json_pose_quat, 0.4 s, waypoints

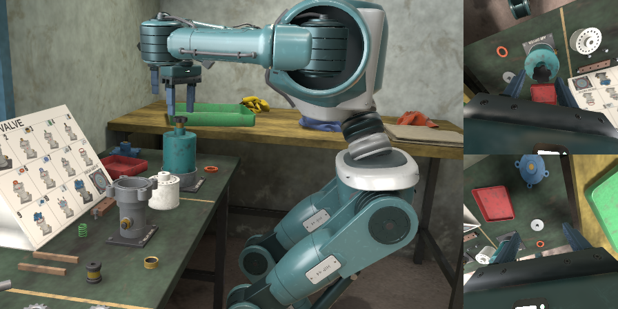R 530 -323 875, 0 0 -100, -14 -99 0, 85. L 402 -98 851, 0 -1 -100, 52 86 -1, 59. Base. Camera 77 1071 1057, 14 -95 -26, -99 -16 5
{"right": {"position": [0.530, -0.323, 0.875], "rotation": [0.001, 0.998, -0.068, -0.001], "gripper": 0.085}, "left": {"position": [0.402, -0.098, 0.851], "rotation": [0.001, 0.269, 0.963, -0.005], "gripper": 0.059}, "base": [0.000, 0.000, 0.000]}

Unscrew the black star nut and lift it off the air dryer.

{"right": {"position": [0.529, -0.323, 0.875]}, "left": {"position": [0.402, -0.096, 0.812], "rotation": [0.000, 0.272, 0.962, -0.004]}}
